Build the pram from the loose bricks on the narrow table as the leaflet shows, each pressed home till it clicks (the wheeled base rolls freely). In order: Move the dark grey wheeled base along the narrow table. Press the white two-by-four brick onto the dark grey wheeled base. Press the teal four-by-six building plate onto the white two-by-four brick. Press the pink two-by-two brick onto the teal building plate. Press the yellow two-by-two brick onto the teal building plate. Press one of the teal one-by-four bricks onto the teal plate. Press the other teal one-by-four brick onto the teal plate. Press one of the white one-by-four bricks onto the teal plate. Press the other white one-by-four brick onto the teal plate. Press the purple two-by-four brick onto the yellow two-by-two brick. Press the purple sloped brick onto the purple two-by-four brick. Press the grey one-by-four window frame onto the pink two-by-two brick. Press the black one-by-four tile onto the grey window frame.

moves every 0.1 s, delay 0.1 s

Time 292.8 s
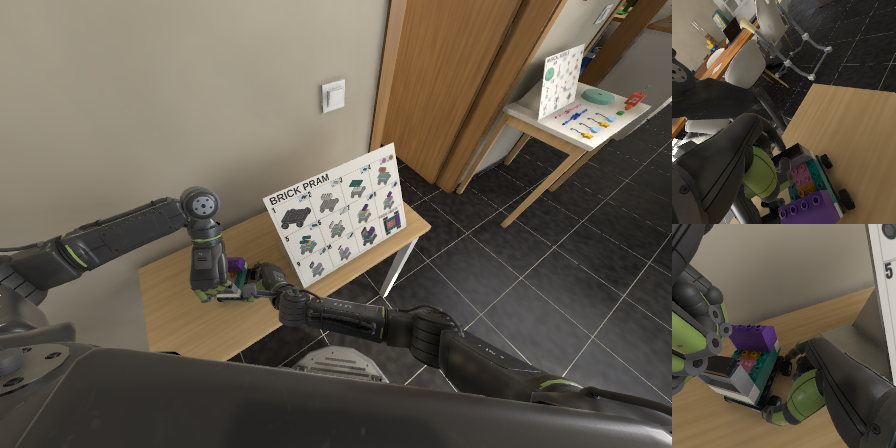C554 R437658312427568499499500600053t518501624i515594625m506543573r490541565l479539558e547618270 L425635303499600501495499600004t516467606i518441609m507455563r490457556l478458551e378575276

L503501498
L502503499
L502505499
L502506499
hold
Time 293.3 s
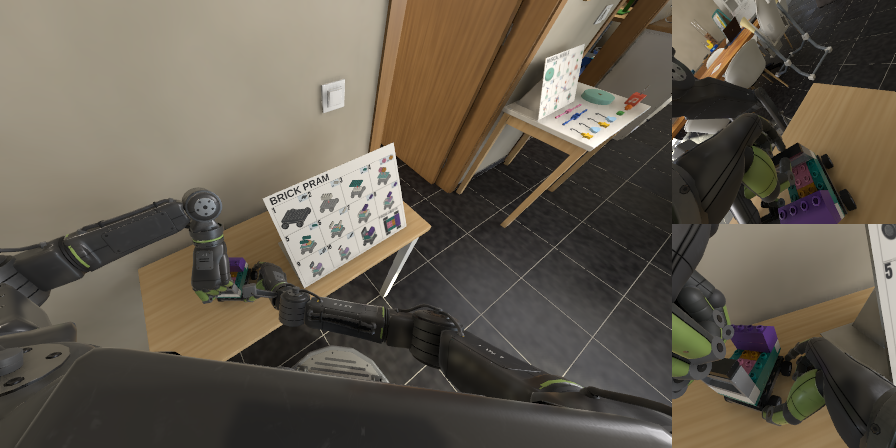C553 R437658312427568499499500600053t518501624i515594625m506543573r490541565l479539558e547618270 L425637303499600501495499600004t517467606i518441608m507455563r490457556l478458551e378576277

hold
L501498499
L501494499
L501493499
hold
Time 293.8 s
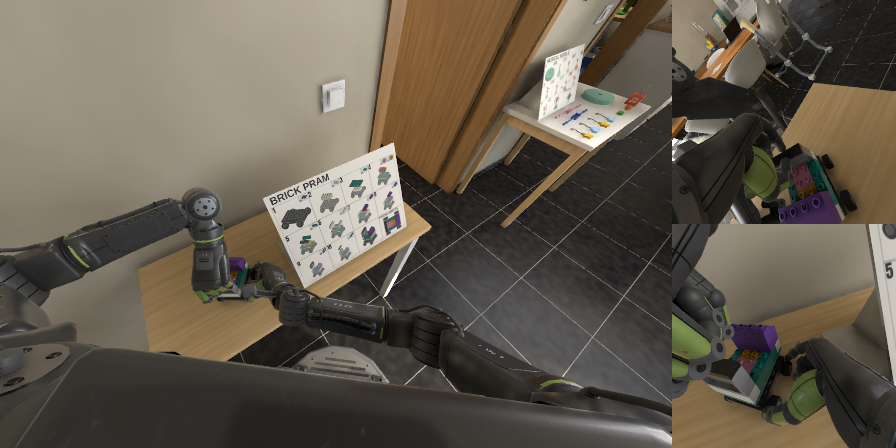C554 R437658312427568499499501600054t518501624i515595625m506543573r490541565l479539558e547618270 L426636303499600501495499600004t517467607i518442609m507455563r490457556l478458551e378576276

hold
hold
hold
hold
hold
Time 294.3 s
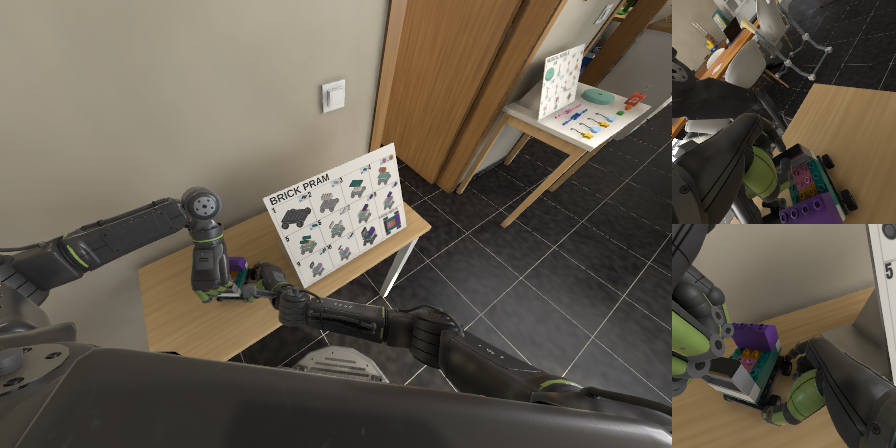C554 R437658312427568499499501600054t518501624i515595625m506543573r490541565l479539558e547618270 L426635303499600501495499600004t517467607i518442609m507455563r490457556l478458551e378576276

L501499499
L501501499t501495497i501506496
Lt500498499i500502499
Lt500501500i500499500
Lt500504501i500497500
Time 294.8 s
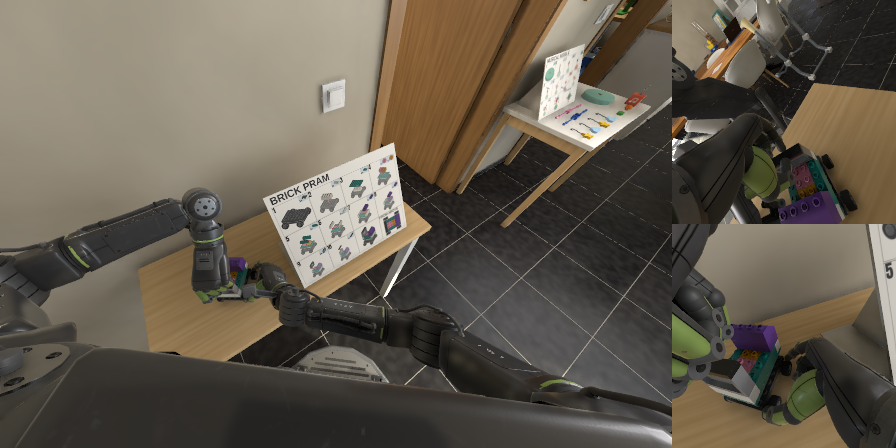C554 R437658312427568499499500600054t518501624i516595625m506543573r490541565l479539558e547618270 L426636303499600501495499600005t517468607i518441609m507455563r490457556l478458551e378576277

Lt500506501i499494500
Li499492499m500501505r500500503l501502503
Lt500502499m500502507r500501504l500501503
Lm500502507r500502507l501502506
L501498499m499500506l500501504
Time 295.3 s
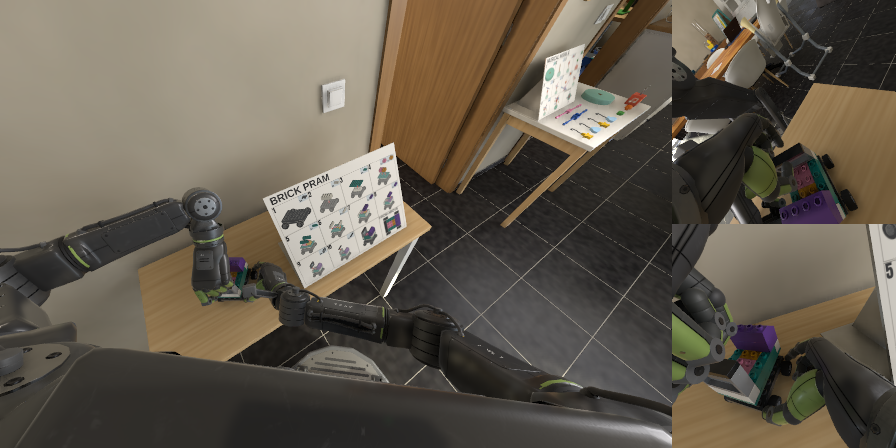C554 R437658312427568499499500600054t518501624i516595625m506543573r490541565l479539558e547618270 L426636303499600501495499600013t517473607i517433608m507457569r490459560l478460554e378576277

L500493499r500500503l500500503
L500487499m500499503r500500502l500500502
L501479499r500500502
L501475499
L501483499l501500501
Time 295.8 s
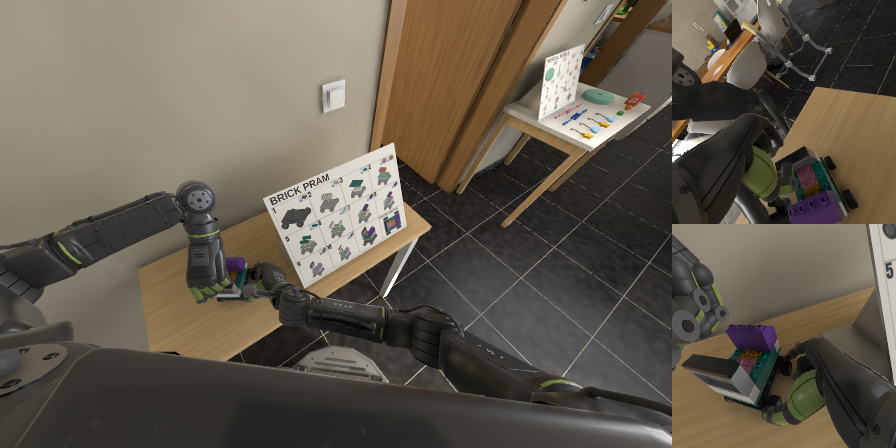C554 R437658312427568499499500600054t518501624i516595625m506543573r490541565l479539558e547618270 L426628303499600501495499600014t517473607i517433608m507456574r490459565l478460558e377573277

Lr500501501
L501498499
Ll500501501
L501499499
hold
Le499496501
Le498491502
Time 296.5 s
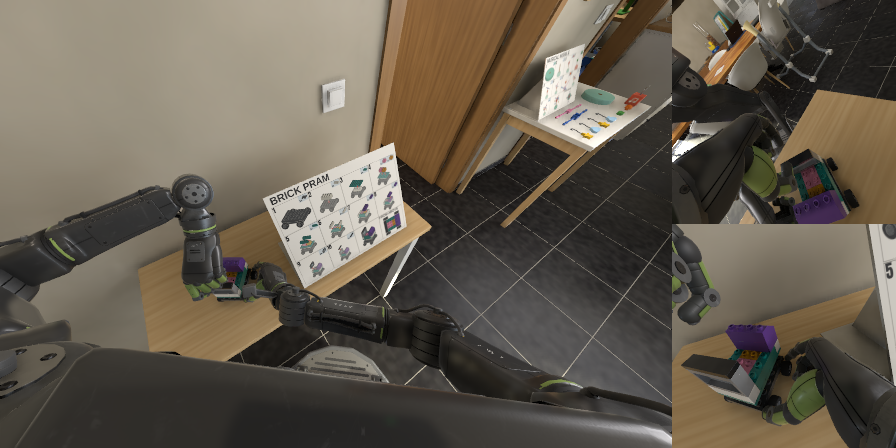C554 R437658312427568499499500600054t518501624i516595625m506543573r490541565l479539558e547618270 L426627303499600501495499600014t517473607i517433608m507456574r490460566l478461560e377572277

Le498486504
Le498485504
Le499487504
Le499486504
hold
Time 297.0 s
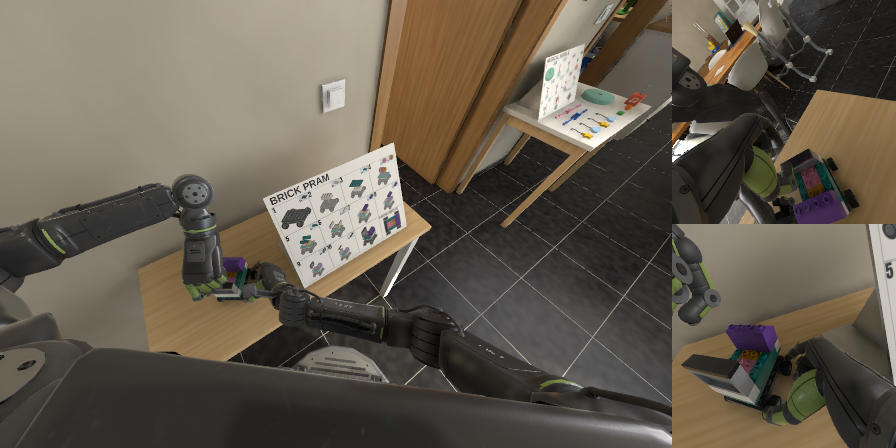C554 R437658312427568499499500600054t518501624i516595625m506543573r490541565l479539558e547618270 L426627303499600501495499600014t517473607i517433608m507456574r490460566l478461560e376565279

hold
Le500496501
hold
hold
hold
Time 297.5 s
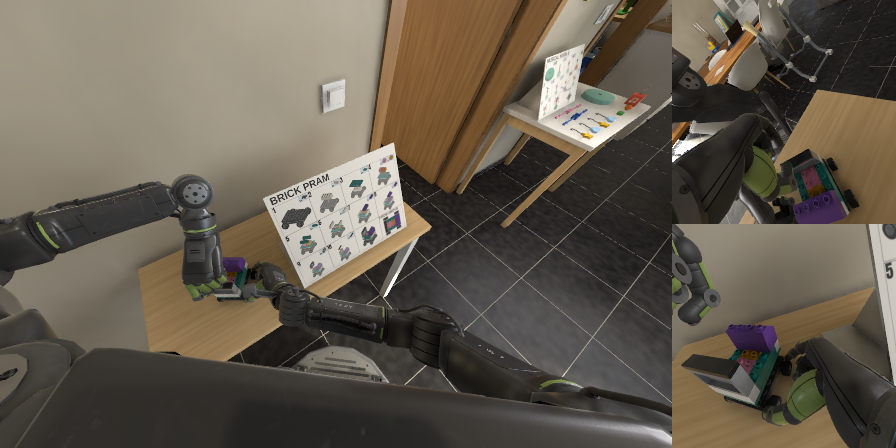C554 R437658312427568499499500600054t518501624i516595625m506543573r490541565l479539558e547618270 L426627303499600501495499600014t517473607i517433608m507456574r490460566l478461560e376563280

R502496499t499501500i500499500 L503491505500495498500
R503492499t499500500i500499500 L506484512500490495500t499506500i499494500
R505485500t500497500i500503500 L508480518500487492500t498513505i498484508
R508479499t500495500 L509479521501486490500t499517513i498479517
R513472499t499496500i499502500m500500501r500500501l500500501 L510479521502485489500t500518516i499484515
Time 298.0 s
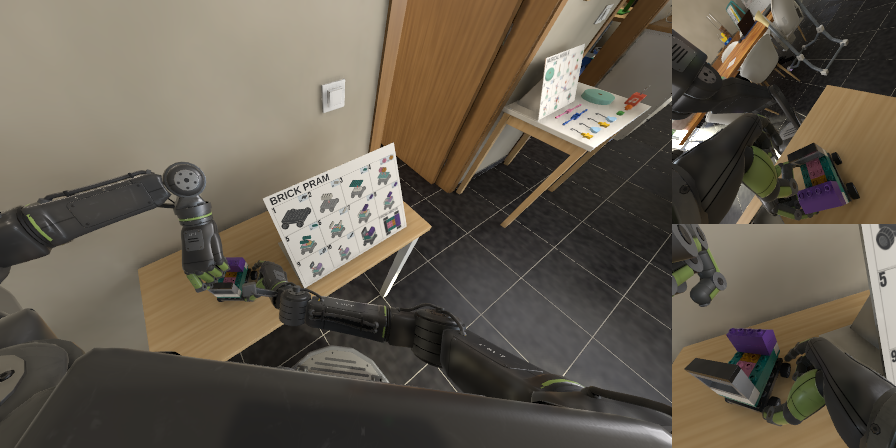C554 R439654312427569499499500600056t517499624i516596625m506543573r490541565l479539558e550618271 L428620309508600502480500598028t516482610i515421614m507456574r490460566l478461560e376561279

R517467499t499499500i500499500e517493512 L511480519503485489500t502511511
R517467498e517492513 L514480517503484490500t499505505
R516470498t499501501e515493510 L518480513502483492500t500501501
R519469497e516493509 L521480509502483493500t500501500
R523466496e519492509 L524479506502483494500t499501500
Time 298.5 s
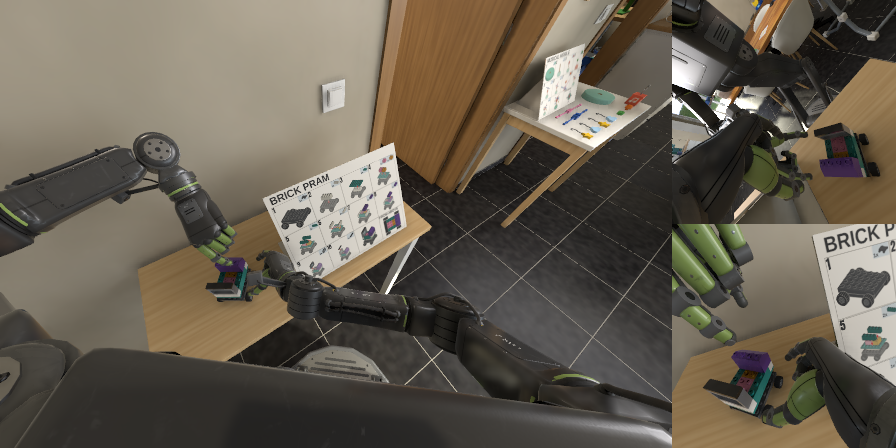C554 R447638312427569499499500600058t516497624i515596625m506543574r490541566l478539559e559614276 L436609319524597511451502587048t516496624i515410625m507456574r490460566l478461560e374559277

R525465496e520491509 L527479503501482495500
R525465496e519490509 L529478501501481495500
R526465496e519489509 L529476500501481496500
R525466496e517488509 L528473499501482497500
R520471497e514489508 L526470500501482498500
